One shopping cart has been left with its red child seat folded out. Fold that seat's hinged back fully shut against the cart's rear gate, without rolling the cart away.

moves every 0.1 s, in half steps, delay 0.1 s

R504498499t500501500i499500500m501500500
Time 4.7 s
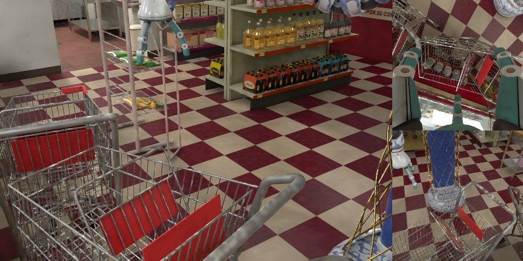C524 R472564529500600500556500417142t500418647i571541647m429541647e523502569

R500504494t500512500i490494500m510494500
R495512485500496500500e491510484
R489524472500494500500t500511500i491495500m509495500e487522473
R486536460500490500500t500507499i491495499m509495499e483524457
R478552442503488501500t500506500i491495500m509495500e485518438
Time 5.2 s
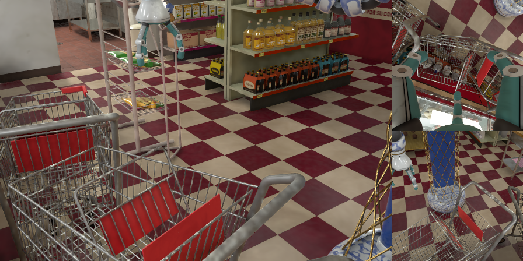C524 R470568525500600499558499419120t500432647i559534647m441534647e522504566

R469566426504484505500t500505500i491495500m509495500
R465578408505482511500t500506500i490494500m510494500
R462586399509480516500t500507500i490494500m510494500
R465590394513480523500t500508500i490494500m510494500
R468594390518480530500t500508500i490494500m510494500
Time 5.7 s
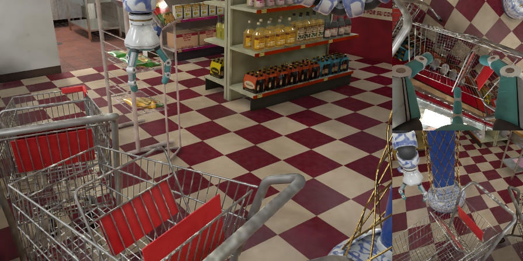C524 R463583509495600504567506426091t500442647i544526647m456526647e520507546

R474590389519480536500t500508500i490494500m510494500
R479588391521480542500t500508500i490494500m510494500
R485584398524482543500t500508500i495497500m505498500e551570373
R493578402526484544500t500511500i496498500m504498500e557594386
R501572408527486546500t500512500e562612397
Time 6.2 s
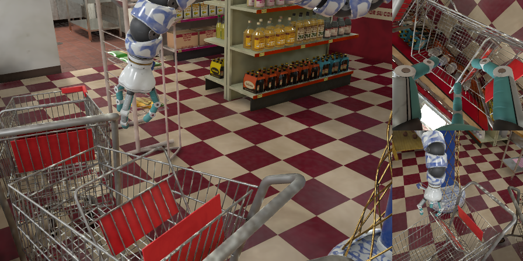C524 R457601489471594517571533438066t500454647i534519647m466520647e527517519

R506564410527488546500t500506499i489494497m511493497e566622402
R516558416525488547500t500505500i499499500m501499500
R523550420527490546500t500502500
R536548434527490546500
R545544450527492546500
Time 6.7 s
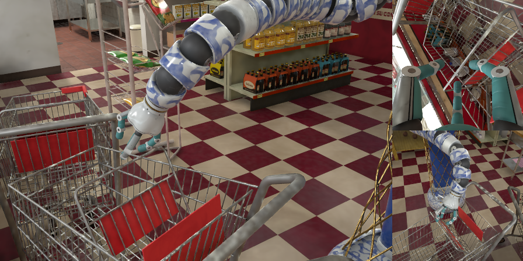C524 R459613474444577530561563452056t500463647i531518647m469518647e541536500

R537538476526492542500i501501500
R515532495522494537500
R496524508517496528500
R492518509512498519500e511570501
R493510504508498512500
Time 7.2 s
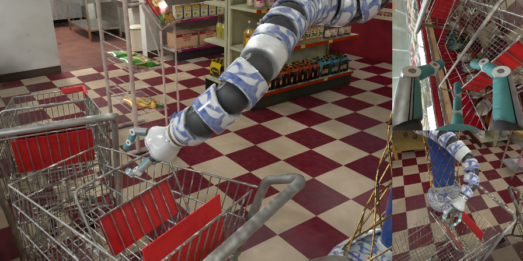C524 R461619472427557537545582464057t500463647i532518647m468518647e550547492

hold
R499500504501500504500
R503498501
hold
hold
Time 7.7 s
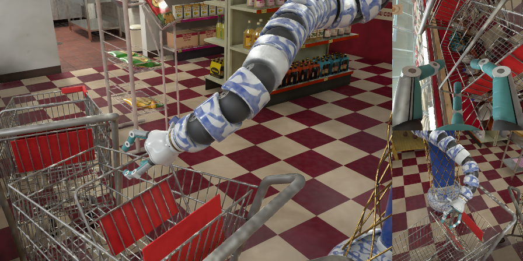C524 R461620473425554538543583466057t500463647i532518647m468518647e551551493

hold
hold
R504496499
hold
R504494501
R504496501
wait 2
R502498499t500501500i499499500m502499500
R498502501t500505500i495497500m505497500
R491508505
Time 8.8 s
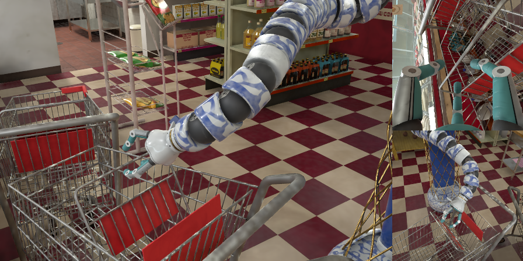C524 R461620473425554538543583466056t500464647i532518647m469518647e551551493

R477520513t500505500i495497500m505497500
R462530520t500505500i495497500m505497500
R451536525t500505500i495497500m505497500
R451538524t500505500i495497500m505497500
R458530521t500505500i495497500m505497500
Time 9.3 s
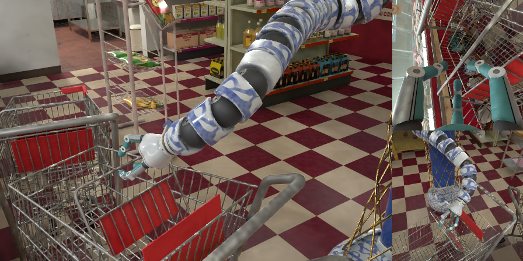C524 R454625476425554538543583466039t500472647i524514647m477513647e546556493

R471520515t500505500i495497500m505497500
R484508509t500505500i495497500m505497500
Rt500505500i495497500m505497500
Rt500505500i495497500m505497500
Rt500505500i495497500m505497500
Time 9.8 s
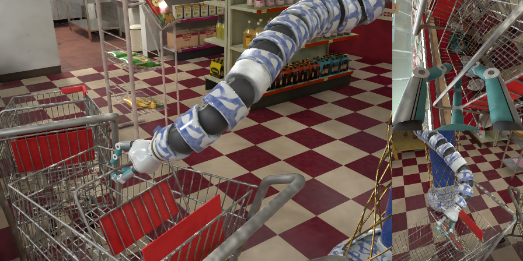C524 R449629478425555538543583466023t500480647i517510647m483509647e544559494

Rt500505500i495497500m505497500
Rt500505500i495497500m505497500
Rt500505500i495497499m506497499
Rt500505500i495497499m506497499
R506496498t500505500i495497500m505497500
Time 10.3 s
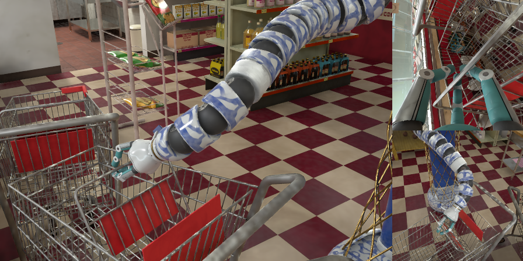C524 R449629478425554538543583466007t500487647i510506647m491505647e544559494

R508492498t500505500i496498500m504497500
R510488497t500505500i496498500m504498500
R511486496t500505500i496498499
R513486494t500504498i494497497m507496497
R513486494t500505497i493496496m508495496
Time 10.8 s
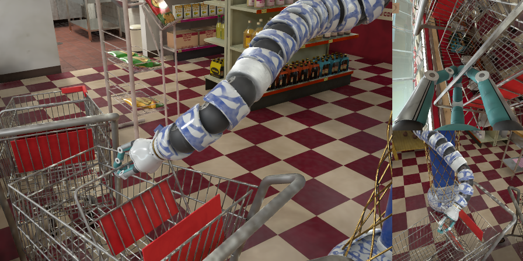C524 R450628478425554538543583466000t500492648i507504648m494504648e544558494

R514488491i492495496e504502499
R516486491
R517486488
R519484486t500508496i488493493m513491492
R527482479499500498500t500518489i476486482m525484481
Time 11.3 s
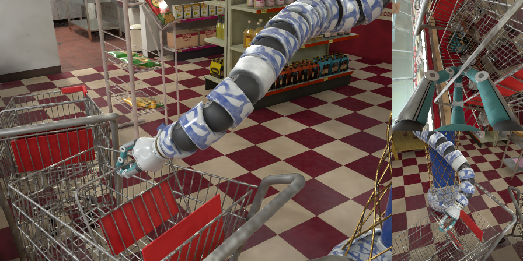C524 R453626476425554538543583466000t500493647i506504648m494505648e546557494

R537476472t500526482i467481470m534479468
R553470461t500526482i467481469
R566466450497500499500
R578466440497500497500e546486471
R587468436
